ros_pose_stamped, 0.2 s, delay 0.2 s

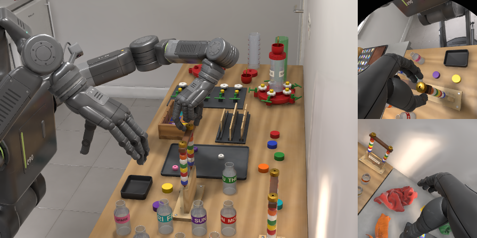R 437 -303 431, 0 0 -100, 100 0 0, 96, tips 15 -12 123, 21 106 124, 4 106 125, -13 107 122, -28 104 102. L 489 166 246, -1 -1 -100, 77 64 -1, 29, tips 15 -25 125, 24 -69 125, 6 -69 126, -10 -40 66, -22 -39 59. Base. Camera 745 -1080 914, -20 87 -46, 98 20 -5
right_pose: {position: {x: 0.4368, y: -0.3034, z: 0.4314}, orientation: {x: 0.707, y: 0.707, z: -0.001, w: 0.000}}
right_gripper: {position: 0.0960}
right_thumb: {thumb_x: 0.0150, thumb_y: -0.0120, thumb_z: 0.1231}
right_index: {index_x: 0.0211, index_y: 0.1056, index_z: 0.1242}
right_middle: {middle_x: 0.0040, middle_y: 0.1063, middle_z: 0.1253}
right_ring: {ring_x: -0.0125, ring_y: 0.1067, ring_z: 0.1216}
right_little: {little_x: -0.0281, little_y: 0.1044, little_z: 0.1022}
left_pose: {position: {x: 0.4894, y: 0.1662, z: 0.2461}, orientation: {x: 0.425, y: 0.905, z: -0.007, w: 0.000}}
left_gripper: {position: 0.0293}
left_thumb: {thumb_x: 0.0155, thumb_y: -0.0246, thumb_z: 0.1245}
left_index: {index_x: 0.0241, index_y: -0.0686, index_z: 0.1254}
left_middle: {middle_x: 0.0063, middle_y: -0.0694, middle_z: 0.1256}
left_ring: {ring_x: -0.0099, ring_y: -0.0399, ring_z: 0.0658}
left_little: {little_x: -0.0216, little_y: -0.0393, little_z: 0.0594}
base: {forward: 0.0000, left: 0.0000, turn_left: 0.000}

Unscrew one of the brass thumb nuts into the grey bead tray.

right_pose: {position: {x: 0.4360, y: -0.3028, z: 0.4319}, orientation: {x: 0.707, y: 0.707, z: -0.001, w: 0.000}}
left_pose: {position: {x: 0.4894, y: 0.1676, z: 0.2461}, orientation: {x: 0.449, y: 0.894, z: 0.000, w: -0.002}}
left_thumb: {thumb_x: 0.0155, thumb_y: -0.0247, thumb_z: 0.1245}
left_index: {index_x: 0.0241, index_y: -0.0679, index_z: 0.1254}
left_middle: {middle_x: 0.0063, middle_y: -0.0686, middle_z: 0.1256}
left_ring: {ring_x: -0.0099, ring_y: -0.0400, ring_z: 0.0660}
left_little: {little_x: -0.0206, little_y: -0.0386, little_z: 0.0593}
